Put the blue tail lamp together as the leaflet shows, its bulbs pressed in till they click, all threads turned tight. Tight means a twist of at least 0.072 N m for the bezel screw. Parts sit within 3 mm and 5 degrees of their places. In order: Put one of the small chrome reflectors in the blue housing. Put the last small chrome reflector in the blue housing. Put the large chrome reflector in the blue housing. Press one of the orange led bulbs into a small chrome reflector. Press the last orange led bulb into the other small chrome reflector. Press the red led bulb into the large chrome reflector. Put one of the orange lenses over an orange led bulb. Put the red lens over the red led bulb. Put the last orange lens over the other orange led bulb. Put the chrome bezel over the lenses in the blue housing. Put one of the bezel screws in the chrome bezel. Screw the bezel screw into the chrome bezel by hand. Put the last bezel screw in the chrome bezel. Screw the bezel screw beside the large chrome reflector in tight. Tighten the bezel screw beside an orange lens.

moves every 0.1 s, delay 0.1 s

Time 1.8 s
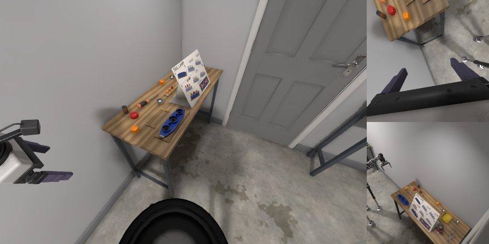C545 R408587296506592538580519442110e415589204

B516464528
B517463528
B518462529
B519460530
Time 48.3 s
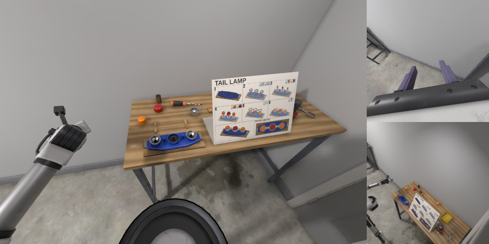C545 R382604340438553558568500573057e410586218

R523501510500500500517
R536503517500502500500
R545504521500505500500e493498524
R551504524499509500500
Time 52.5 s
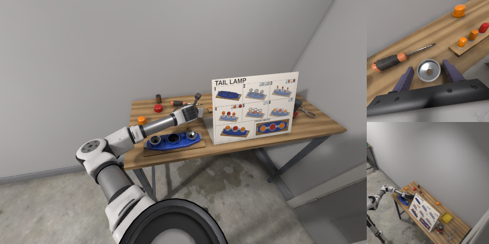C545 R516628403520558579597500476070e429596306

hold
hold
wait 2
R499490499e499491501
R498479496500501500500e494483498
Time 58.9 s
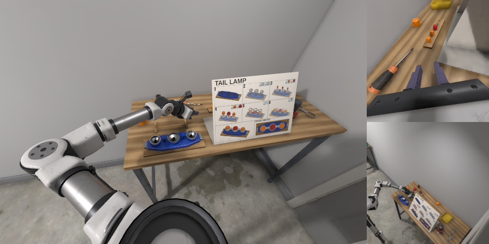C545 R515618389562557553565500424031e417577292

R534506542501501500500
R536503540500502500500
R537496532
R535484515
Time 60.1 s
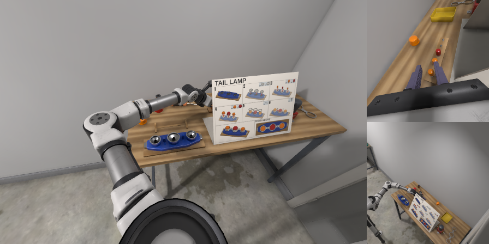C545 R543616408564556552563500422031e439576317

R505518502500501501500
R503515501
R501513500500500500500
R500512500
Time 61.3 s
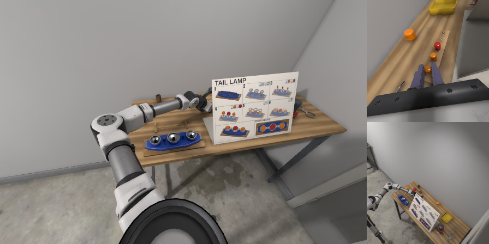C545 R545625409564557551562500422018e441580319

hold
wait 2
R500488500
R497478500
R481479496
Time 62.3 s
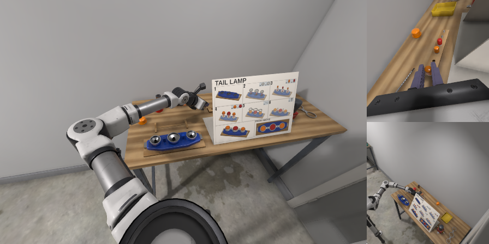C545 R530617403564557552563500422017e431577311

R476489451
R481488448499501500500
R484489446499502500500
R488490444500503499500
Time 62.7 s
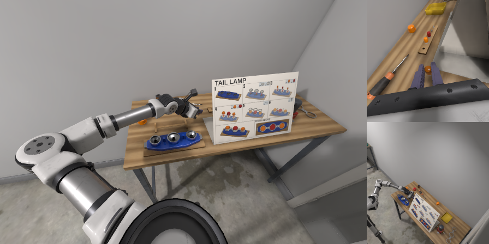C545 R520613382564557551562500422017e418572293

R490490444500503499500
R492492446
R494495451
R496500463
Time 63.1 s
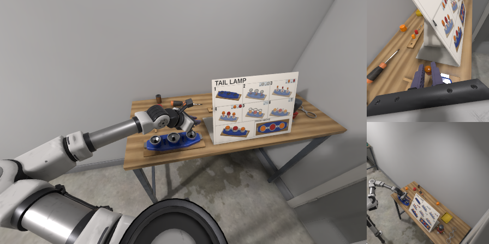C545 R515609359566556550560500420017e409570273

R497503476
R499503488
R500501496500501500500
hold
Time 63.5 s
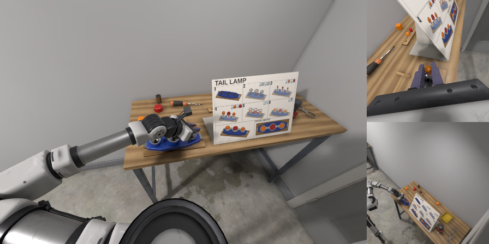C545 R514610350566556550560500420017e407569263

hold
R493503502
R487507503
R488511502499500500500
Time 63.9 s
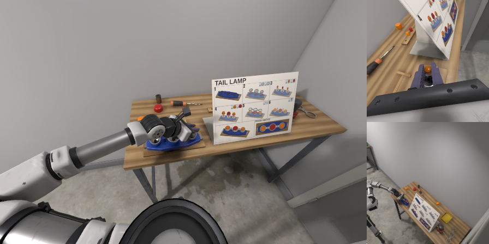C545 R512611350566556549560500420017e406570262

R494514501499500501500
R498513500
R499511500
R500510500
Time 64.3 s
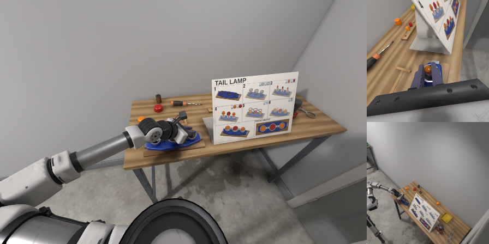C545 R510616351566557549559500420017e406573260

R500510500
R500509500
R500512500
R500512500
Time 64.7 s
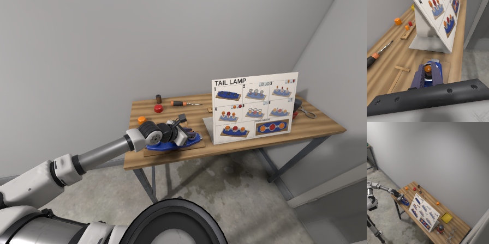C545 R510618351566556550560501420017e406576260

hold
R500509501
R500505501
R500502501
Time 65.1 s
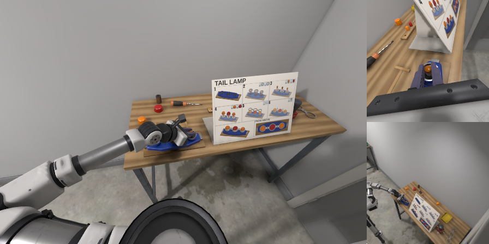C545 R509618351567556550560500420017e406576260

R500499501
hold
hold
R500498501501500500510
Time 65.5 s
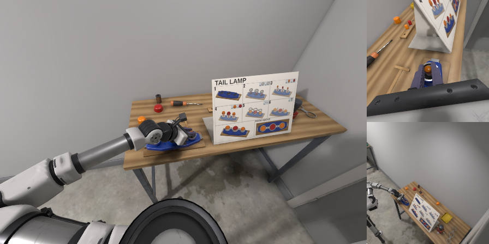C545 R510618351566557549559500420017e406575260

R500498501500500500509
hold
hold
R500499500
hold
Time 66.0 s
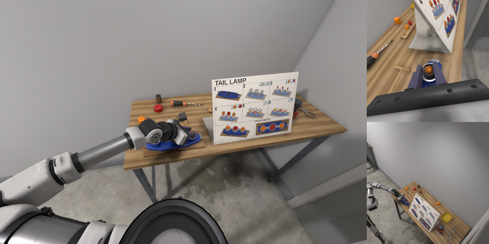C545 R509617351566557549559500420026e406574260

R500499500
R500489500
R501481503
R505483517501501500500
R510491534500502500500
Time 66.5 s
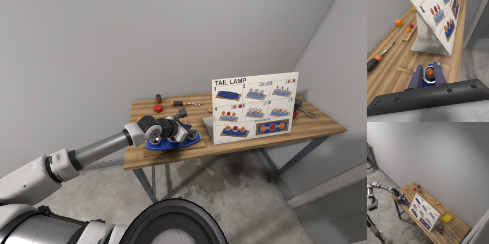C545 R510612352566557549559500420026e406572261

R513501546500503500500
R515507549500505500504
R517509549500505500500
R519508549501505500500
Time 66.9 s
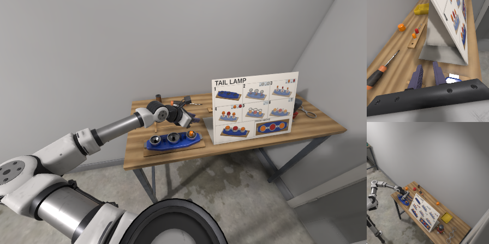C545 R516612371569557544554500416026e411575279

R521507549501505500500
R523505548500505500500
R527503546500505500500
R532501543501505500500
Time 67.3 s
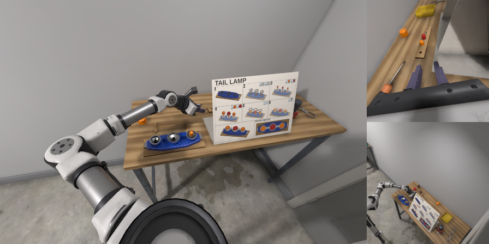C545 R525615391572557539547499412030e421582299

R538497537501505500500
R542494530501505500500
R543494523
R541497517501501500500
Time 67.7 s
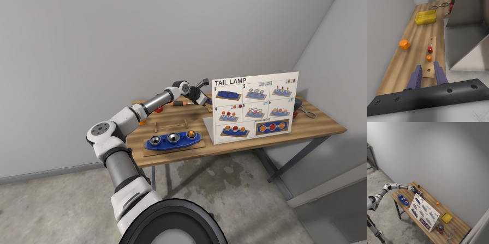C545 R542613406576556533540500408030e437585316

R529504511
R516510506500500500500
R506508502
hold
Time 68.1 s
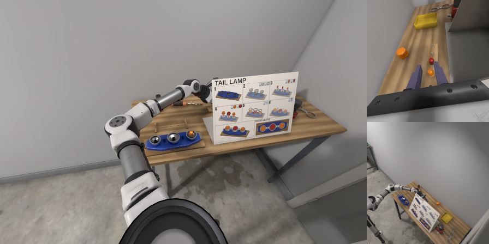C545 R553615410576557532540500408030e448585324

hold
R503508501
R505516503
R505518502
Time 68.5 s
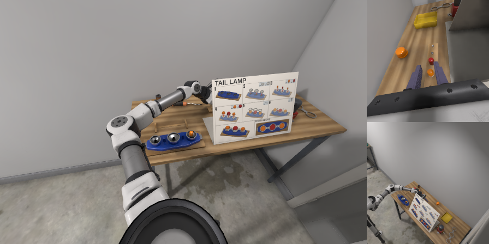C545 R554618410576557533540500408030e449586324

R503516501
R501514501
R500512500
R500507500
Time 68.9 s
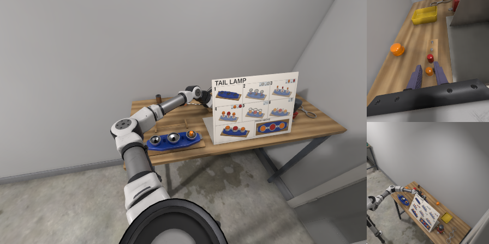C545 R555624411576556533540500408030e450590324

hold
hold
R500500500500500500478
hold
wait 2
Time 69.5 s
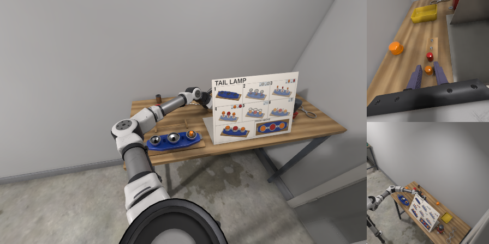C545 R555626411576556533540500408030e450591324

hold
hold
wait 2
R500489500
R497478499
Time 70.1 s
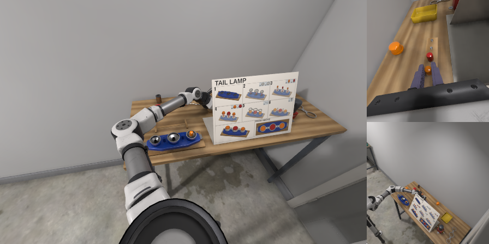C545 R555626411576556533540500408017e450591324

R482476494500498500500
R464482488500496500500
R452489484500492500500
R449494482500488500500
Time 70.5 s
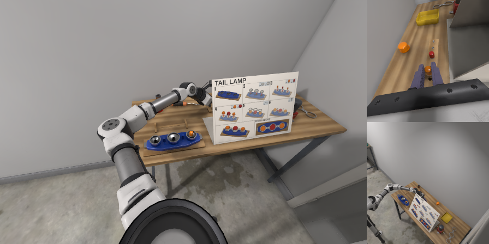C545 R545616407574556537544500410017e443585320

R449496478500486500500
R451496474500485500500
R454494469499485500500
R457493466499485499500
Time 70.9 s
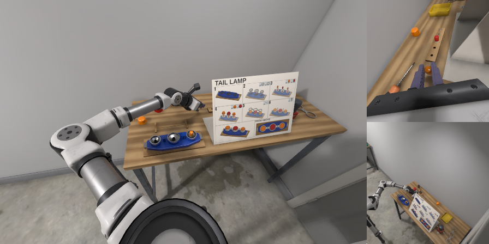C545 R523614398565556552562501422017e425576304

R459493463500485500500
R461493461500486500500
R462492460499486500500
R462492461499487499500
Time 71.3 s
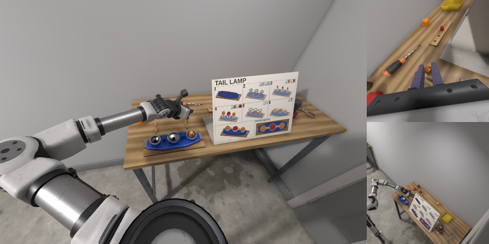C545 R506611382552556564578500437017e414564283

R463493460500492500500e486494442
R463494459500497500500e492480437
R463495459e498475435
R463496460e503481435
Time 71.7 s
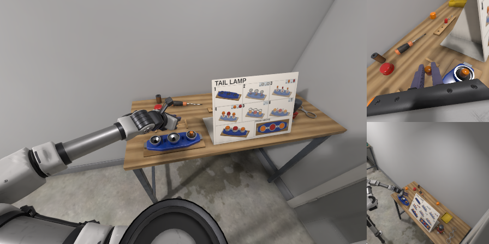C545 R490609364545556569584500445017e407561258

R464498462e504496435
R467500465e505514441
R476503475
R486506485
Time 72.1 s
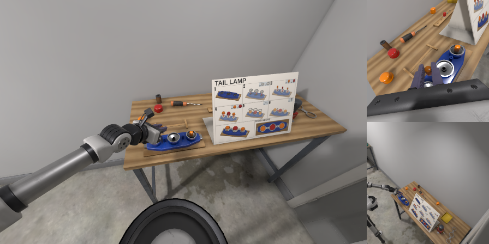C545 R475608348545556569584500445017e408559231

R493505494
R497502498
hold
hold
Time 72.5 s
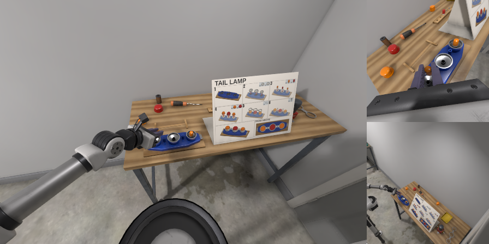C545 R472610345545556569583500445017e409564223

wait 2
R493502497
R486506495499500500500
R487510495
R493513498
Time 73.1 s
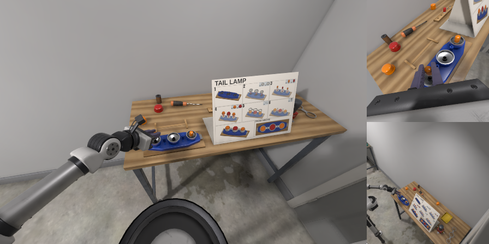C545 R469612344545557569584500445017e409567221

R497514499
R499512499
R500510500
R501509500
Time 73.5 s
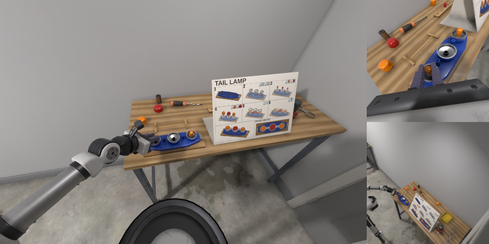C545 R467617344545557568583500445017e409570220

R500509500
R500512500
R500512500
R500511500
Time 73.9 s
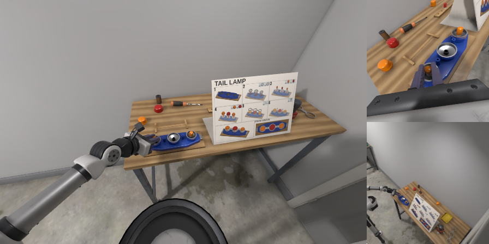C545 R467618344546555570584500445017e409572220

R500508500
R500504500
R500501500
R500498500
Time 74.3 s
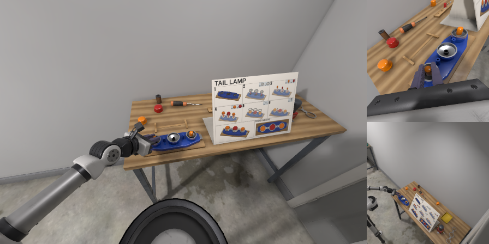C545 R467618344546556569583500445017e409572219

hold
hold
R500500500
hold
hold
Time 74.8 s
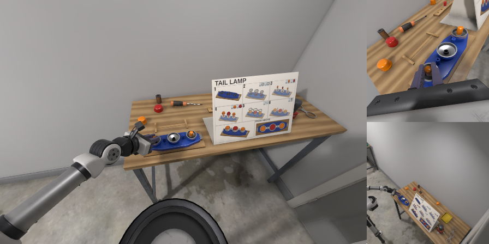C545 R468618344545557569583500445017e409571220

hold
R500500500500500500510
R500500500500500500509
hold
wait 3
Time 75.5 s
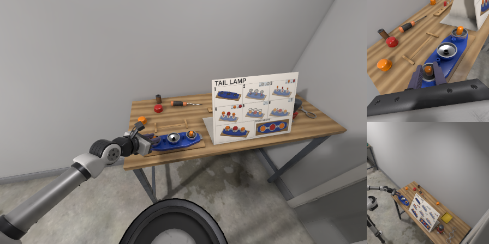C545 R467618344545557569583500445026e409571220

R500499500
R500490500
R501479501
R511478512
R524485526
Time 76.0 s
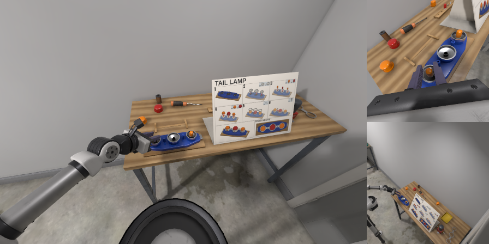C545 R468614344545557569583500445026e409569220

R534494537499504501500
R537500539499508501504
R539504539499512502500
R540506539499514502500
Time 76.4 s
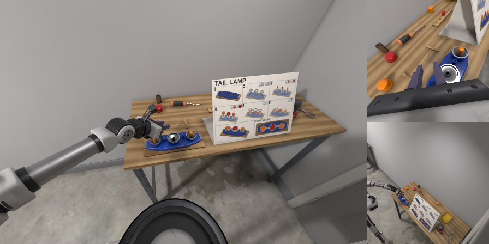C545 R480610357549558565580500440026e407559243

R540506539499515503500
R540506538499516503500
R540506537498516503500
R540506537498515503500
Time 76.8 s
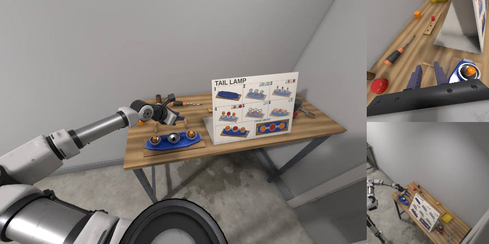C545 R498612374560561552565501424030e409566272

R541504536499515503500
R543503534499515503500
R545502532499515503500
R546501530499515503500
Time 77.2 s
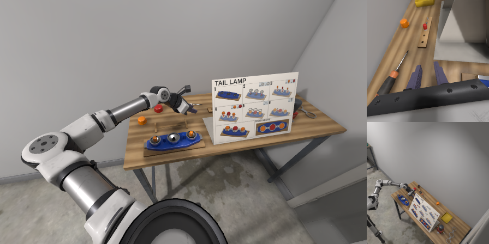C545 R516614389567565535546501411030e420574298

R547499527499515503500
R549497525499515502500
R550496522499513502500
R551496521499509502500
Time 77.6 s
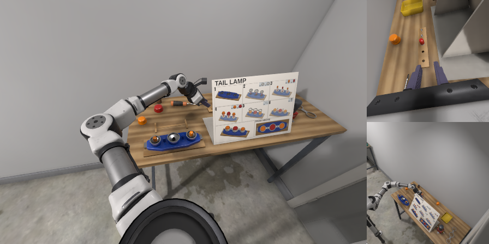C545 R536614401571568518524501403030e440578318

R549497520500505501500
R546501519
R534506515
R521510510
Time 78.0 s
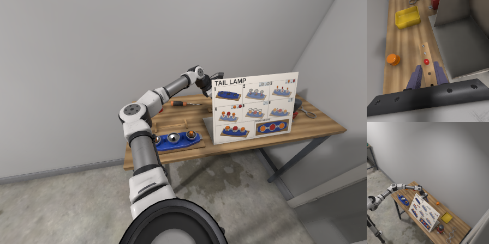C545 R557613409571570510514500401030e462578331

R509508505
hold
hold
R499500500
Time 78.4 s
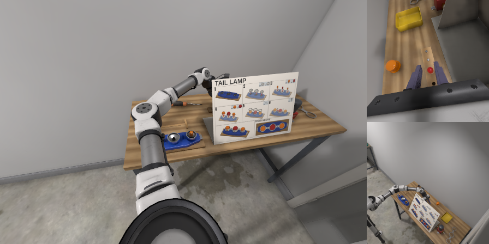C545 R563616411571569510515500401030e468579333

hold
R501503500
R504510500
R506516500
